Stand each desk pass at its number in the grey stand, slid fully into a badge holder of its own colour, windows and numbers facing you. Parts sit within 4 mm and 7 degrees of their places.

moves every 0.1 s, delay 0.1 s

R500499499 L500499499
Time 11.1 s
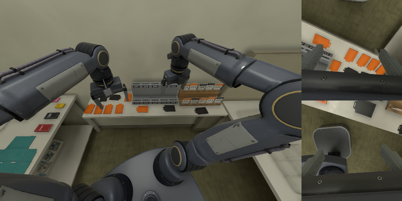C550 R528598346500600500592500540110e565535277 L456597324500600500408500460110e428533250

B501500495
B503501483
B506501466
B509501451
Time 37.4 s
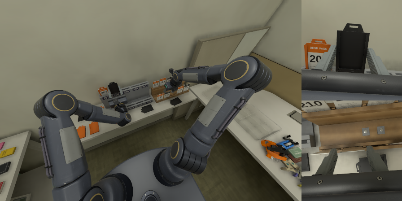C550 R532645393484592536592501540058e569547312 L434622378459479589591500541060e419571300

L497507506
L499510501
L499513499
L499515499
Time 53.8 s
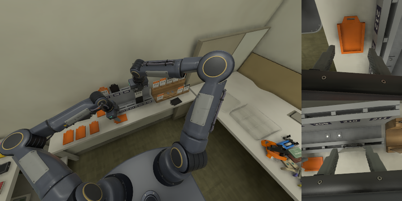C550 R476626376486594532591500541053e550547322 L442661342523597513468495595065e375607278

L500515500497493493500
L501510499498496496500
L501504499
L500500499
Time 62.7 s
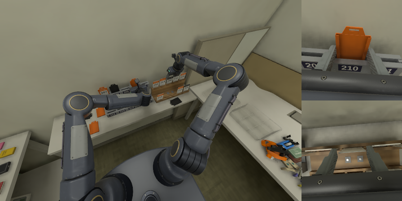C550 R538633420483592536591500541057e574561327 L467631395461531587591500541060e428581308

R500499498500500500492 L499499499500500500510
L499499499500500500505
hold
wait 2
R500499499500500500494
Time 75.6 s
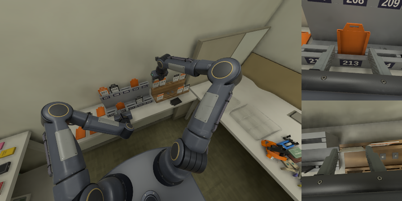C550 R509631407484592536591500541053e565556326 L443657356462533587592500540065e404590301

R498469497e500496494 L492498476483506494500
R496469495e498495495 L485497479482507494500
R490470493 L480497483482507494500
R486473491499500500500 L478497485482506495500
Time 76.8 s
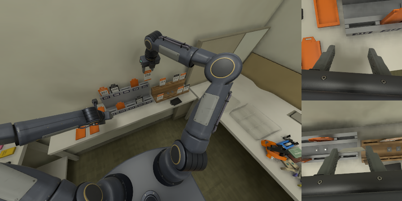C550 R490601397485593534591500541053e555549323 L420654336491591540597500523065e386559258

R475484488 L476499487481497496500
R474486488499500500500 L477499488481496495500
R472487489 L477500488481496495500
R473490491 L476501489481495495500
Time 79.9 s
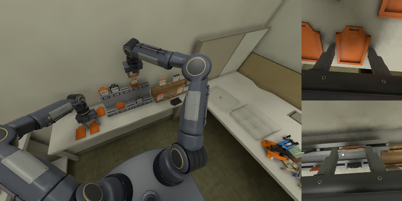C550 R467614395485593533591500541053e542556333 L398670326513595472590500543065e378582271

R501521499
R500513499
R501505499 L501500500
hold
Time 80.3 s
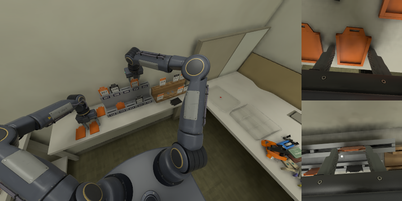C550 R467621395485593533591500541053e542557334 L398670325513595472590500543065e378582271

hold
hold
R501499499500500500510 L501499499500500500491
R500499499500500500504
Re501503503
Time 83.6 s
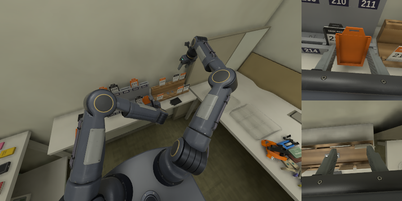C550 R562620431485594532591501541057e575571334 L492648370462544582591500542060e454571304

R514524504 L503498532510500504500
R504518500 L494498523505500502500
R500508498 L494499510
L497499502
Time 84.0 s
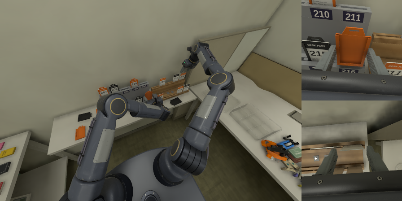C550 R568629433486594532591500541057e577577336 L493648381460531586591500542060e462579306

hold
R499499499
hold
hold
R498498498 L498499498
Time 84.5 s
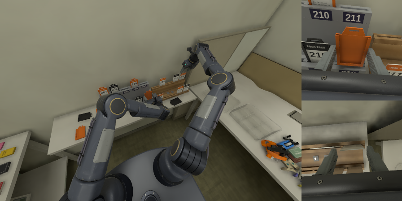C550 R568629433486594532591500541057e577577336 L493648382460532586591500542060e462579306

hold
L499499498
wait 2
R499502499502500501500 L497502504501500500500
R500505500504500501500 L495505508
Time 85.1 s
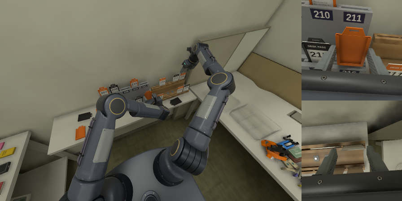C550 R568628433486594532591500541057e577577336 L493648381460532586591500542060e462579306

R500506500504500501500 L496508507
R500505499 L499510501
R500504499501500501500 L500513499
R500504499 L500515499
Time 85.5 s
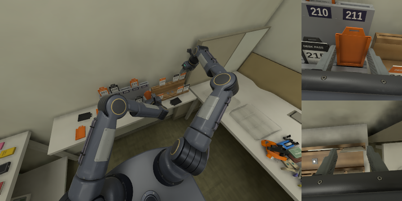C550 R568631434484592536591500541057e580576334 L492651384460531586591500542060e462581308

R500504499 L500514499
R499504498 L499509498
L499504498
hold
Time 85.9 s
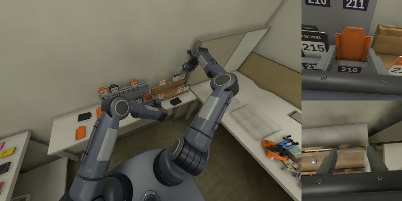C550 R568633434484592536591500541057e580577334 L492657384460531586591500542060e463585309

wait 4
R500498498
hold
hold
hold
R499499499500500500492 L500499499500500500510
L500499499500500500505
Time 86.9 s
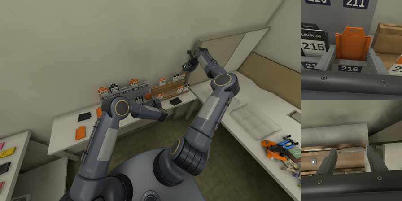C550 R568633434484592536591500541057e580577334 L492657384460531586591500542060e463586309

hold
hold
hold
hold
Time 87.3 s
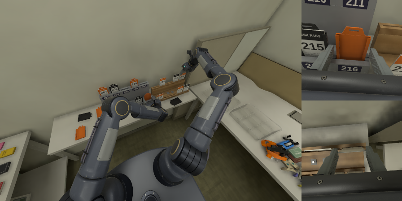C550 R568633434484592536591500541054e580577334 L492657384460531586591500542066e463586309

hold
R500499498501500500494
R500493498 L501499493
R500482497 L505499482
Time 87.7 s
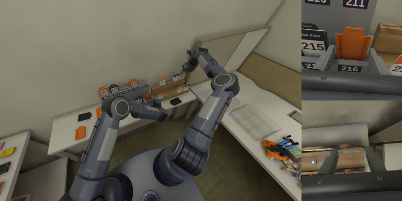C550 R568633434484592536591500541054e580577334 L492657384460531586591500542065e463586309

R499470495 L500497472498499499500
R497463490 L486496466495496497500
R490466482499500499500 L470494465492493496500
R479476473 L459494465490492495500
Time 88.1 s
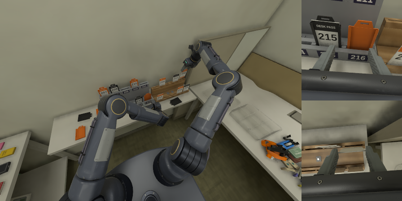C550 R567620430484592536591500541053e579570330 L488656371458538582589499546065e459579307

R470486467e504474474 L453494466489491494500
R465491465499500500500 L450495467489491493500
R461495465 L449496469488492493500
R459497466499500500500 L448496471488494493500
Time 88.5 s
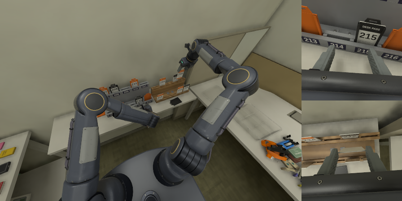C550 R555616418485592535591499541053e580561322 L471654359454552572584499555065e446571304

R459498467499500500500 L448496473489495493500
R459499468 L449497475489496492500
R458500469499500500500 L447498477489498492500
R459500470e492489491 L447498479490500493500
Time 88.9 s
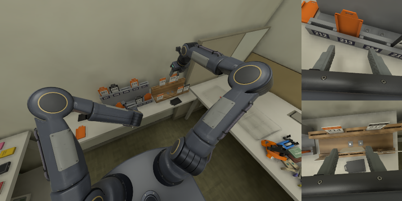C550 R537616404485593534591499540053e575550312 L448653347457569558580499560065e420560291

R458501470499499500500 L446499483490501493500
R458502470 L447500488489502493500
R456502471499500500500 L446501495489503493500
R457502472 L447502502490505493500
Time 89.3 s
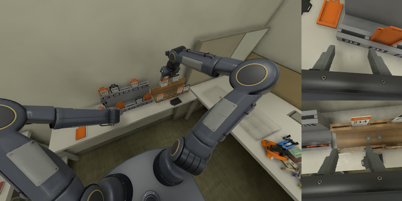C550 R522617393485593534591499541053e572547309 L429653342465579550582500558065e406555278

R457503473499500500500 L448504511490506493500e472506476
R456505474 L450506518490507494500e473515488
R458508480498500500500 L457510525490508494500e475524502
R461512487 L462514531489508495500e476533514
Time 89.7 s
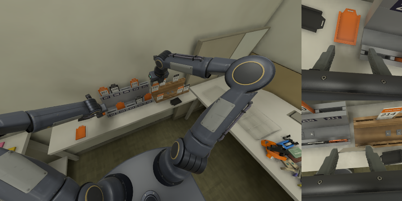C550 R502620382486594532591500540053e566545312 L405656350479590538587499550065e392559268

R470515497 L471518529491507496500
R480517506500499500500 L482522519494505498500
R492512509 L494517508498503499500
R498505504 L499508502
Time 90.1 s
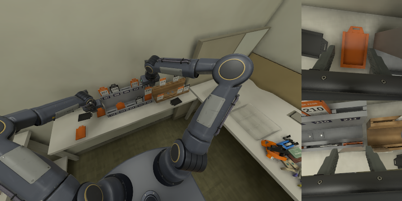C550 R493626382486594531591500541053e563548318 L397664358485594531590500543065e387569273

hold
R501499499
hold
hold
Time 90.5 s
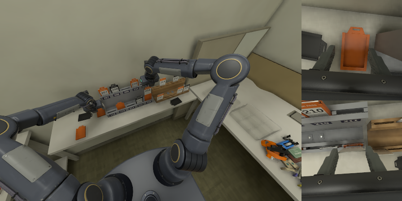C550 R493626383486594531591500541053e562549320 L397665358486594531590500543065e386571274

hold
R501499500 L501499500
L501499501
R501500500
hold
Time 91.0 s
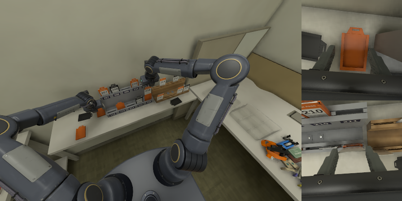C550 R493626383486594531591500541053e562549320 L397665359485594531590500543065e386571274

hold
R500500501 L502502499
R499501502500501500500 L504505499
R499504502 L505506499499499500500
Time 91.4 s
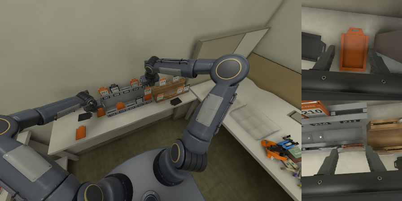C550 R493627384486594531591500541053e562550321 L397665359485594531590500543065e386571275

R500508500 L503505499
R501514498 L502504499
R501519498e501507508 L501503499
R501524499e500509511 L501504499
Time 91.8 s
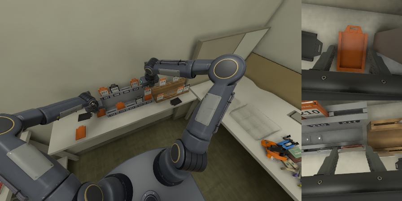C550 R493631384486594531592500540053e561551323 L399668359485594530590500544065e387572276

R500529499e498510513 L500504499
R500530499e497510512 L500504499
R500528498e497510512 L500503499
R501520499501500500500 L500503499
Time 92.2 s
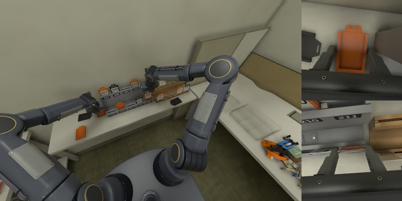C550 R493642384486594531591500540053e561554327 L399669359485594530590500544065e387573277

R501512499
R500505499
L501500499
hold
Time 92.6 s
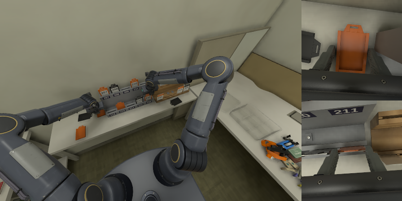C550 R493648384486594532591500540053e560556329 L399670359485594530590500544065e387573277

hold
R501499499500500500510 L500499499500500500491
R501499499500500500504
R500499499
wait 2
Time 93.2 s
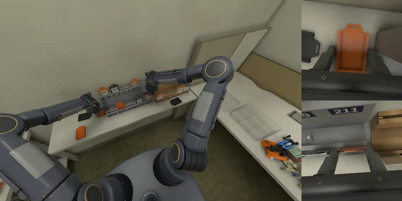C550 R493648384486594532591500540058e560556329 L399670359485594530590500544062e387574277

hold
R500498499 L500499498499500500500
R500493499 L501499488494500498494
R501486499 L503500478488500495500
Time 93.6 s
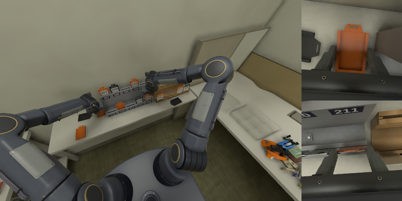C550 R493647384486594532591500540057e560556329 L399670357486595527590501544060e386573277

R502478500 L506500474485500492500
R504474501 L508500474484500492500
R511476503 L511500475483500492500
R519481505499500500500 L512500475483500492500
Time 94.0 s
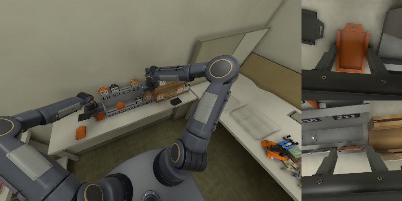C550 R495638385486594532591500540057e562553324 L402670347497600507590500544060e385575276

R527487508 L512500476483500492500
R531492510 L511500476484500493500
R534494511499500499500e516502493 L512500475483500492500
R534495511 L510498477485500493500
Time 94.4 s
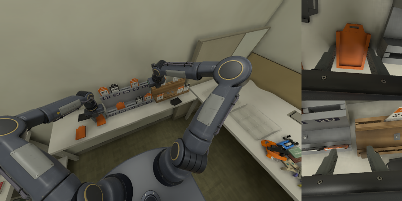C550 R507634389487594531591500540057e568552320 L407670338508598484590500543060e384579278

R535497511 L507491485493500497500
R534497511 L504481492503500502500
R535498510499500500500 L505473496511500505500
R535498510 L509472497515500507500
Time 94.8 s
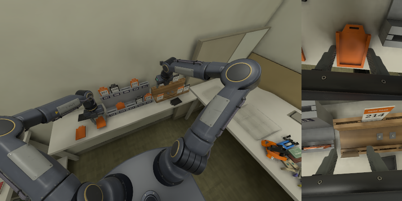C550 R521633394487595529591500541057e573552317 L409663333508598484590500543060e385573274

R534499511 L516476499517500508500
R533499511500500499500 L522481501517500507500
R534500511499499499500e512509501 L525485503518500507500
R534500510e513510501 L527487505518501507500
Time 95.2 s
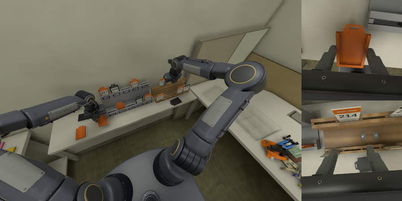C550 R535633400487595528591500541057e577554316 L417655334496600508590500544060e390560266

R535501511 L529490507518501508500
R533501511 L528492508517500508500
R534502511499500500500 L528493509517500508500
R534504510 L527493510518500508500
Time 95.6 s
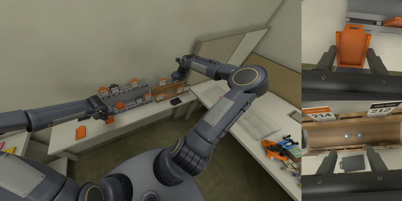C550 R547633404487595528591500542057e581557316 L427652337486594530590500543060e396554266

R532507510 L527495510518500508500e521495516
R529510509500500499500 L527496510518500508500e520500521
R521515506 L527496511517500507500
R513518503499500499500 L527496512517500507500
